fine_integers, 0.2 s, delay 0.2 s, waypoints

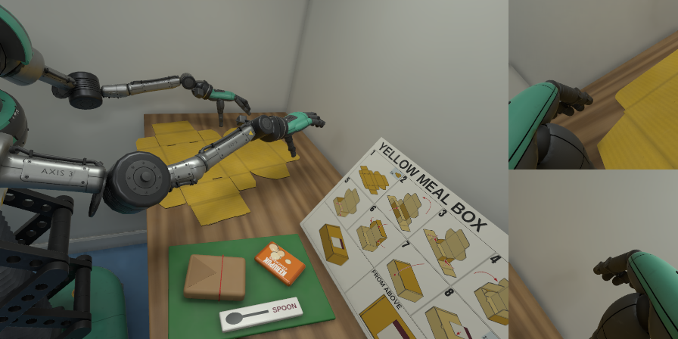R 816 -13 941, 66 4 -75, 69 36 63, 96, tips 15 -12 123, 21 106 124, 4 106 125, -13 107 122, -28 104 102. L 720 312 856, 40 -17 -90, -90 9 -42, 96, tips 15 12 123, 21 -106 124, 4 -106 125, -13 -107 122, -28 -104 102. Base. Camera 319 -631 1350, 40 71 -58, 91 -40 13
81646,-1260,94095,13960,20764,5734,9600,1502,-1213,12304,2109,10570,12422,396,10636,12531,-1254,10675,12160,-2814,10442,10219,72010,31188,85591,-19090,21636,-6015,9600,1511,1203,12308,2107,-10568,12423,401,-10622,12529,-1250,-10689,12155,-2811,-10439,10221,0,0,0

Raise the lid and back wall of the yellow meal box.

80159,-170,91295,18938,21427,8046,9600,1492,-1200,12307,2112,10562,12425,393,10631,12533,-1256,10666,12164,-2814,10434,10224,71907,31222,85563,-19214,21689,-5856,9600,1511,1200,12309,2107,-10567,12423,401,-10621,12530,-1250,-10690,12154,-2811,-10439,10221,-1,1,4
